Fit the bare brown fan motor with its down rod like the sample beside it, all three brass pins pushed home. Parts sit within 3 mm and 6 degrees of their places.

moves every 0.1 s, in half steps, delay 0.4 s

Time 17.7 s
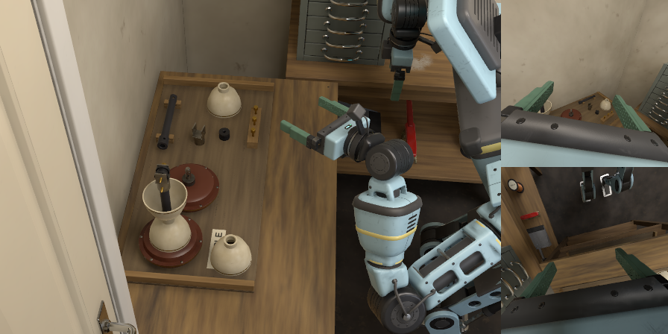C549 R591810591500600500489500401110e599782663 L525761514428511568569513571110e573820437

hold
B501502503
B502508510
B503516519
B504524527
B506529533
B506531537
B506531537
B506529534
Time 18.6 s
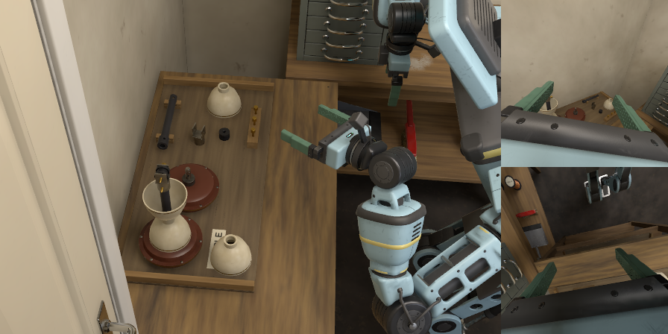C549 R587810584499600500493500400110e594782658 L524761505425511565566513574110e575820432

B505525529
B504518522
B502510513
B501504506
B503506508
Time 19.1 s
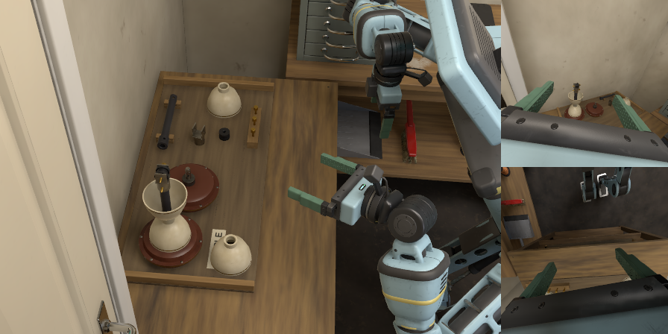C549 R577810557500600500506500400110e574782631 L525761469417511555556513582110e585820405

B506513517
B509522527
B512528534
B514531538
B513531538
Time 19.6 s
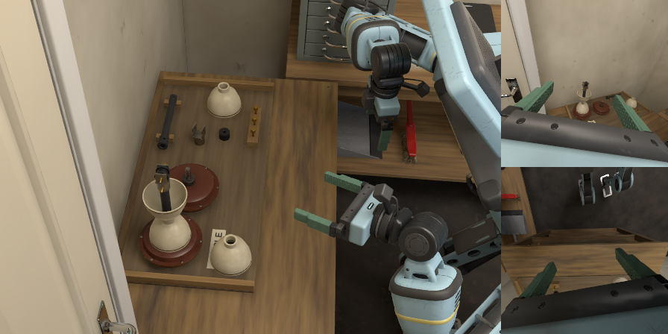C549 R574810548499600500511500401110e567782620 L527760459414511550552513585110e590820395

B512529535
B510524530
B507517522
B504508511
B506500505
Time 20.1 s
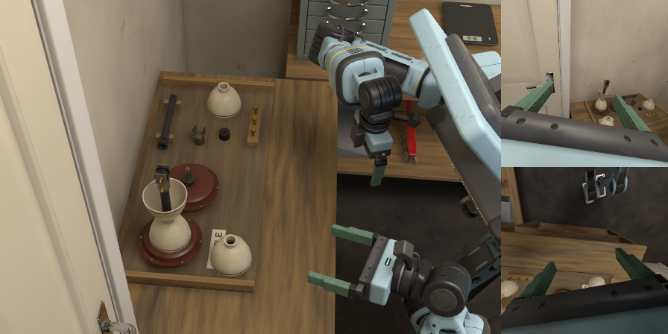C549 R565810520500600500524500403110e549782593 L530761424409511539540513591110e601820372

B516495507
B532492515
B545490521
B550489524
B549489523
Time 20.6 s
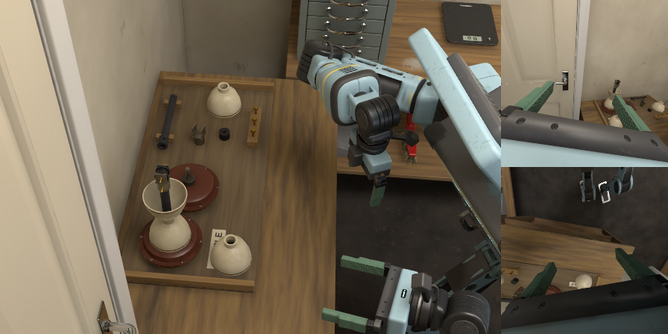C549 R562809508499600500530500404110e540782577 L533760411406511533535513593110e608820360

B541490520
B527493514
B511498506
hold
hold
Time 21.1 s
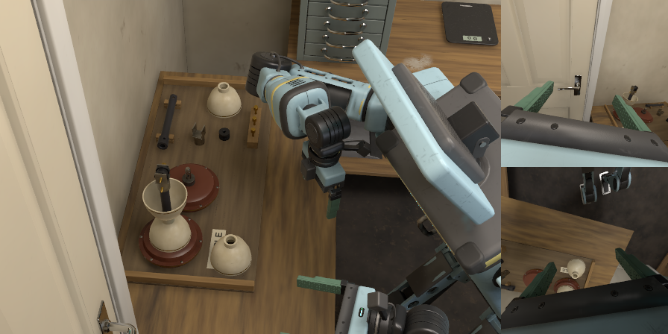C549 R537810499500600500536500407110e511782566 L514761400404511526528513595110e594820355

hold
hold
hold
hold
hold
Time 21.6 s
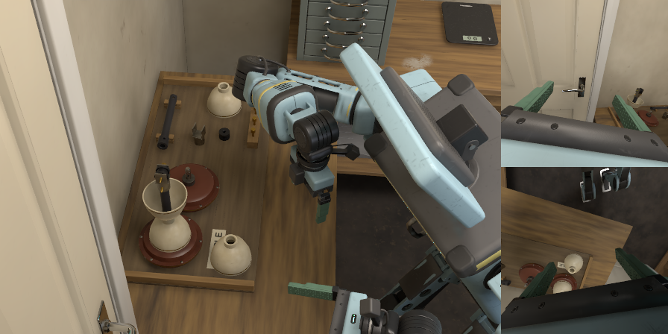C549 R531809496499600500539500408110e502782562 L511760396404511524525513596110e590820353

hold
hold
R500506500e496522491 L500506500
R500520500e489570471 L498522499e503516495
R500534500501500498500e486588467 L497538498501500498500e503530490
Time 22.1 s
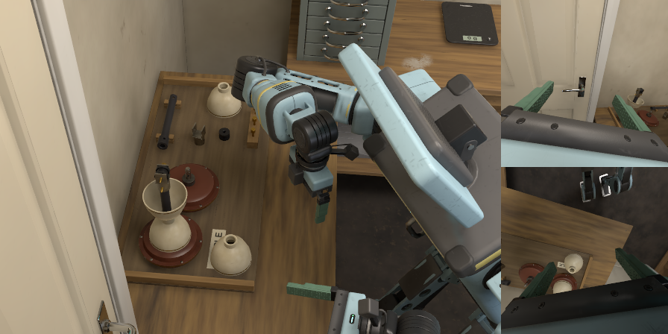C549 R530810496500600500539500408110e502782562 L510761396404511524525513596110e590820353

R498540499e490568481 L498540499e500534491
R500534500e493542492 L502532501e498532492
R502520501499500502500e495522497 L503516502499500502500e498520495
L503504502e499506497
hold
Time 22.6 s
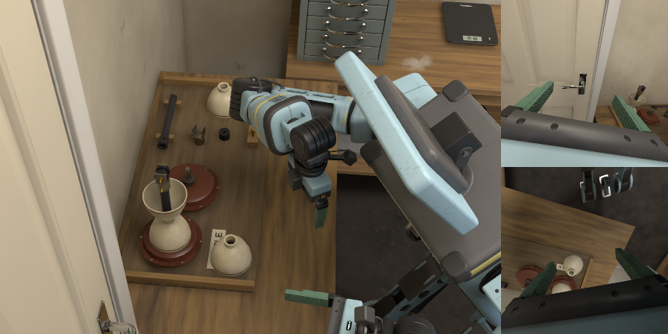C549 R530815496501600500539500408110e500793558 L510767396404512524525512596110e591824352

hold
hold
hold
R491502511499506502460e509488526 L495504518500504500500
R483504527501512503460e518474558 L490508538500508500500
R467508550501522503460e538462595 L483512571503516499500
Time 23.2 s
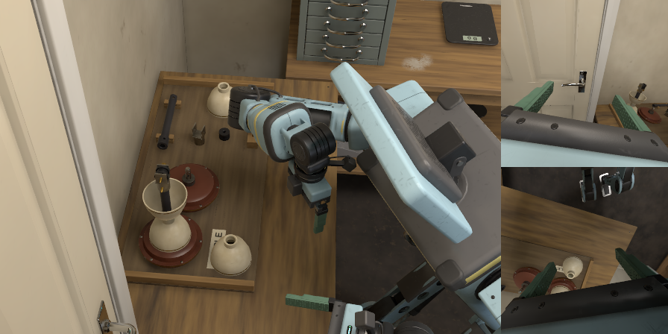C549 R530819496500600500539500408110e499799557 L510770396404511524525513596110e590828351

R453512570500532504500e561464624 L477516597503522499500
R445516581497538505460e577484624 L473520613504524498500
R443518585497540505460e583502609 L472522619504526498500
R441518584497540505460e587504595 L471522621505528498500
R441518584497540505472e589498582 L473522620505528498500
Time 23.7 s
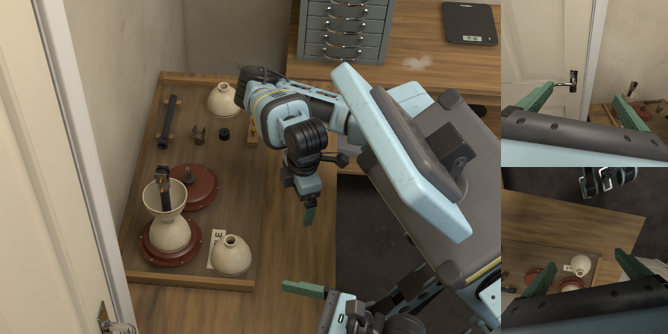C549 R526820501498600500530501405107e503794569 L508772405405511530532512594110e586829354

R441520584499540506500 L474524619504526498500
R441522584499540506500 L472522618503526499500
R441524584497540505500 L472522618503526499500
R442524587496540507500 L475522617504526498500
R442526587496540507500 L474522619504528498500
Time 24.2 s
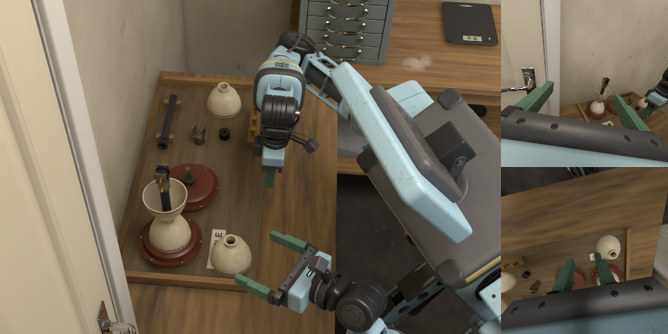C549 R511825525494600499493499400036e526793598 L500777437416511553554507584110e572833370

R441526584494538506500 L473522616505528498500
R441528584494538506500 L473522616505526498500
R441530584494540506500 L474520614504526498500
R441530584494540506500e518498505 L480518597502522497500
R441532584494540506500e510504503 L483514575503516499500
